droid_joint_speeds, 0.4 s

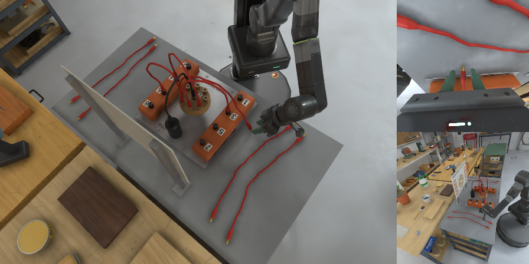R joints 0 42 81 -27 73 -38, 552 -157 44, -23 -44 -87, 78 -62 11, 36. Torso joints 342. Base. Camera 970 -370 981, -43 -2 -90, 17 98 -10

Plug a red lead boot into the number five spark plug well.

[0.09, -0.07, 0.23, -0.15, -0.26, 0.12, 0.67, 0.000, 0.000, 0.000, 0.000]
